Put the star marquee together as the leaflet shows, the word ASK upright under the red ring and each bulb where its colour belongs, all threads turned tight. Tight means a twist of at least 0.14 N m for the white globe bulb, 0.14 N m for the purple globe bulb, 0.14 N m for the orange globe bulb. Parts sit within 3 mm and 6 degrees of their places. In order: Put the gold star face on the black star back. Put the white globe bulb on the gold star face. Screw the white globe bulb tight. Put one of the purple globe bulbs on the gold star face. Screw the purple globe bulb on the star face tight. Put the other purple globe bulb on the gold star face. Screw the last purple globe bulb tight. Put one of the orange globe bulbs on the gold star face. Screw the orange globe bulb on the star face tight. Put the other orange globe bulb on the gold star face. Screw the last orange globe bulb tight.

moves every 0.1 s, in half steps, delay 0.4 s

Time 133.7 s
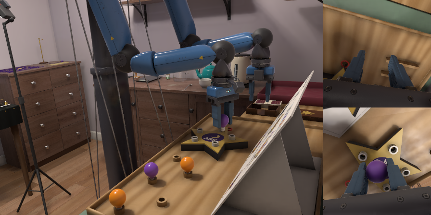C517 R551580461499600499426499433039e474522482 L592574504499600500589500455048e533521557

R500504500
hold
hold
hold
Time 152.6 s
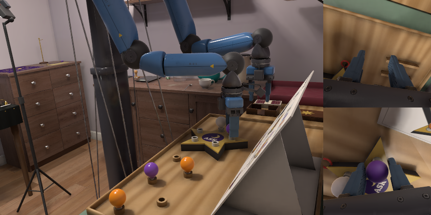C517 R556589463500600500497500400049e479520482 L592574504499600500589500455048e533521557

R500498500500406500500
R500498500500386500500
R500500500501384498500
R498500499500384500500
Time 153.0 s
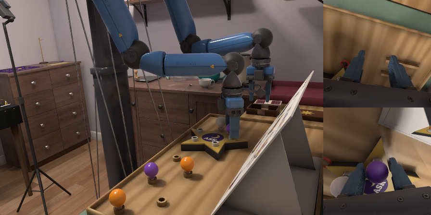C517 R556589463500600500513500401049e479520482 L592574504499600500589500455048e533521557

R498498499500384500500
R500498500500382500500
R499500502500382500500
R499500502500382500500
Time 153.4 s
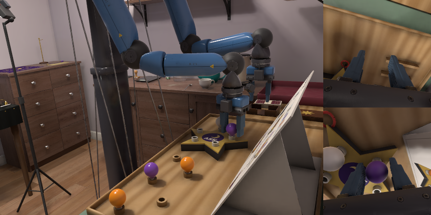C517 R556589463500600500584500446049e479520482 L592574504499600500589500455048e533521557

R500498500500392500496
R500498500500434500500
R500500500500476500500
R500500500500496500496
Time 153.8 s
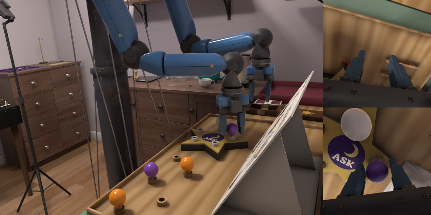C517 R556589463500600500594500533049e479520482 L592574504499600500589500455048e533521557

hold
R500500500500502500496
hold
R500500500500500500496
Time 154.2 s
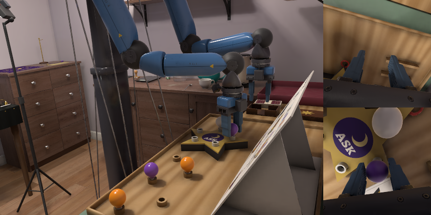C517 R556589463500600500580500560042e479520482 L592574504499600500589500455048e533521557

hold
R500500500500500500496
R500500500500508500500
R500500500500550500500
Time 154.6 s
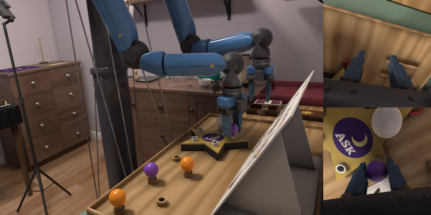C517 R556589463500600500581500559039e479520482 L592574504499600500589500455048e533521557

R500500500500594500500
R500500500500612500500
R500500500500616500500
R500500500500616500500
R500500500500618500500
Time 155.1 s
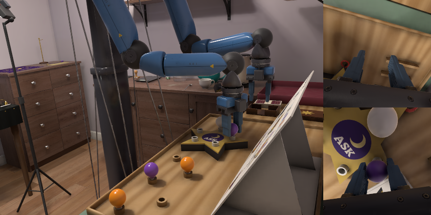C517 R556589463500600500593500536039e479520482 L592574504499600500589500455048e533521557

R500500500500618500500
R500500500500618500500
R500500500500618500500
R500502500500610500500
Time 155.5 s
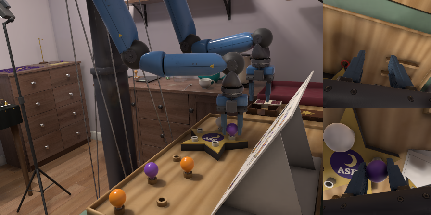C517 R556589463500600500587500451039e479520482 L592574504499600500589500455048e533521557

R500500500500570500500
hold
hold
hold
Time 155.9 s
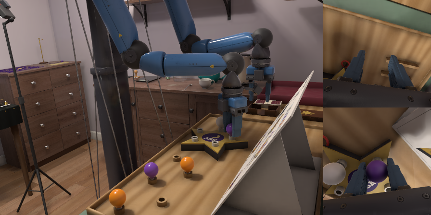C517 R556589463500600500517500402040e479520482 L592574504499600500589500455048e533521557

R499500502500502500510
hold
R499500502500500500500
hold
hold
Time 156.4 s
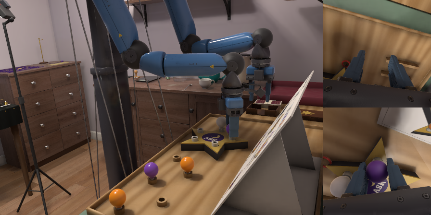C517 R556590463500600500497500400039e479520482 L592574504499600500589500455048e533521557

hold
R500480500
R501448498
R484438487500486500507
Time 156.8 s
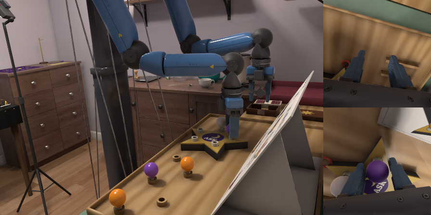C517 R556590463500600500497500400049e479520482 L592574504499600500589500455048e533521557

R455454470500460500500
R430476452500438500500
R418492441500426500500
R412500436499420502500
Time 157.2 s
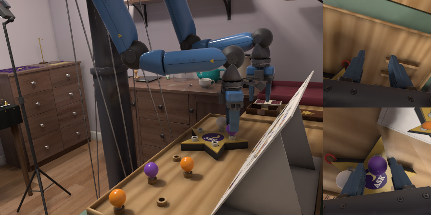C517 R555581462501600500501500400049e477520482 L592574504499600500589501455048e533520557

R412502436499418502500
R412502436499418502500
R412502436499418502500
R411502438499418502500
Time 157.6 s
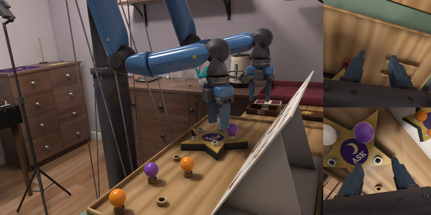C517 R538578450501600500552500414056e465524482 L592574504499600500589500455048e533521557

R409504437500418500500
R410504435500418500500
R413502434497418501500
R413504437497420501500
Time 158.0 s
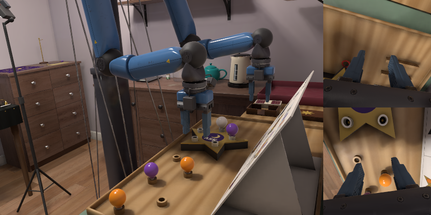C517 R519578436500600500592500461056e455525484 L592574504499600500589500455048e533521557

R416508440499424502500
R435520452499440502500
R466532473499468502500
R487532491499488502500
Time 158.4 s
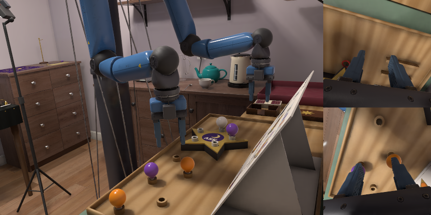C517 R499579422501600501597499523056e451525485 L592574504499600500589500455048e533521557

hold
hold
hold
R499530497
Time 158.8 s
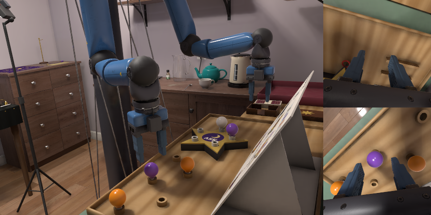C517 R490584415500600501587499550056e451525484 L592574504499600500589500455048e533521557

R497560496497500501500
R497556496
R498536499498500499496
R500516500
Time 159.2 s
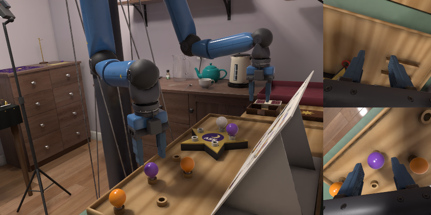C517 R490587415500600501587500550056e451525484 L592574504499600500589500455048e533521557

hold
hold
hold
R500500500500500500496
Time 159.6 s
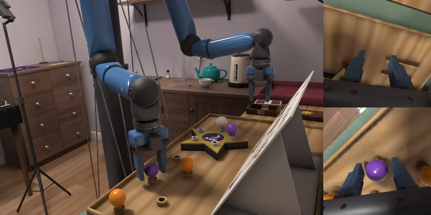C517 R490596415500600499587500550056e451525484 L592574504499600500589500455048e533521557

hold
R500500500500500500496
hold
R500500500500500500496
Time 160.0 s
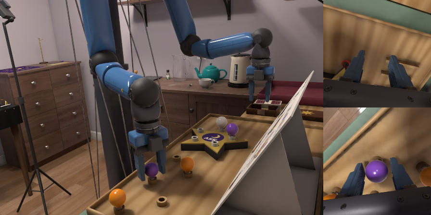C517 R490596415500600499587500550048e451525484 L592574504499600500589500455048e533521557

hold
R500500500500500500496
hold
R500500500500500500496
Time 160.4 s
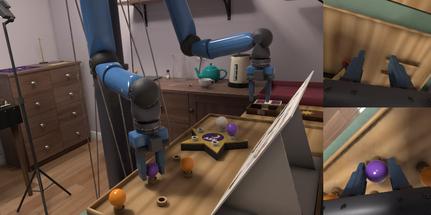C517 R490596415500600499587500550040e451525484 L592574504499600500589500455048e533521557

R500496500
R500476500
R499452502500492500500
R504430509502458501500
R511424522502424501500
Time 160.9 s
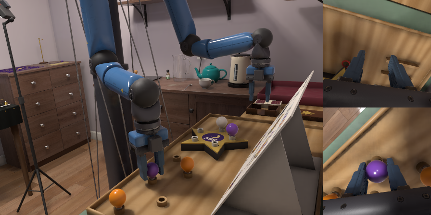C517 R490596415500600499587500550039e451525484 L592574504499600500589500455048e533521557

R525448542499404502500
R538480561499394502500
R544496571502388501500
R544500571502388501500
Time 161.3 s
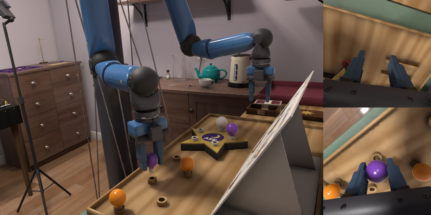C517 R491584416500600499574500568039e450526486 L592574504499600500589500455048e533521557

R544500571502390501500
R543500572503390499500
R543502572503390499500
R544500571500390500500
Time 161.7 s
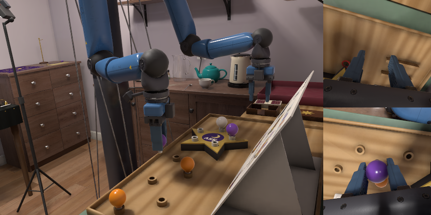C517 R499580429499600499501501600039e447526491 L592574504499600500589500455048e533521557

R545500573500390500500
R545500573502390501500
R544502571502390501500
R544502571503390499500
